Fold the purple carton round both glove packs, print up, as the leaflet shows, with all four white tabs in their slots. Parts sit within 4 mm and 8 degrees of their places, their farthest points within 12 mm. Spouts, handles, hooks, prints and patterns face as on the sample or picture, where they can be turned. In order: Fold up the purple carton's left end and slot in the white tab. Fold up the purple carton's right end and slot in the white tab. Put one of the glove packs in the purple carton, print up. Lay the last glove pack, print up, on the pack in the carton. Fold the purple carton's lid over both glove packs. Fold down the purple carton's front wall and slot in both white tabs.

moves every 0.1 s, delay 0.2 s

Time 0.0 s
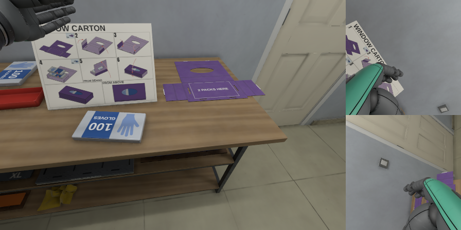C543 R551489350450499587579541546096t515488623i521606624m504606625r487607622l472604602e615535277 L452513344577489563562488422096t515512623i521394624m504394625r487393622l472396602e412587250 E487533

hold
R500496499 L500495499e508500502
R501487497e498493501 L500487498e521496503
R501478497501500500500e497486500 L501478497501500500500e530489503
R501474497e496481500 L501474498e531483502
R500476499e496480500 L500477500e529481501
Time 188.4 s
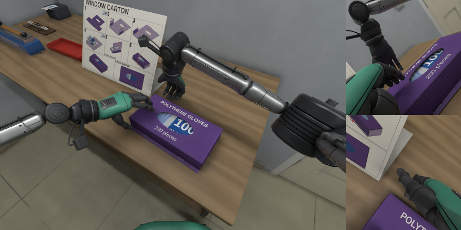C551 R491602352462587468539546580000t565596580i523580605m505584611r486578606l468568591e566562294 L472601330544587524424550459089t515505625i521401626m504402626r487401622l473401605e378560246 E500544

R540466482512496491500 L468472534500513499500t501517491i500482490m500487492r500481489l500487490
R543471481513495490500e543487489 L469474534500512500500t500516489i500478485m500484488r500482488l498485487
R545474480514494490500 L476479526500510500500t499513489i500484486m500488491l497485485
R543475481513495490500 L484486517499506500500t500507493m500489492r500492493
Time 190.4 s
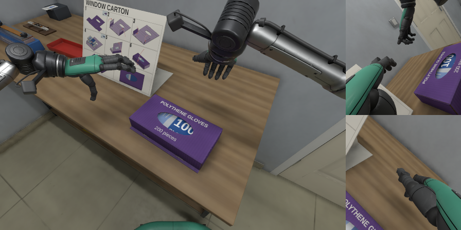C551 R523577340488599496535509593000t565596580i523580605m505584611r486579606l468568591e595553285 L455585346549587512416550479096t515536606i521370607m503370608r487370605l470378587e385563259 E500544

hold
hold
hold
hold
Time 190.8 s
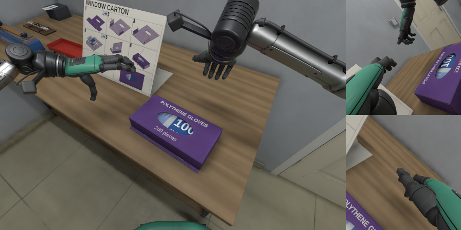C551 R523577340488599496535509593000t565596580i523580605m505584611r486579606l468568591e595553285 L455585346549587512416550479096t515536606i521370607m503370608r487370605l470378587e385563259 E500544

done
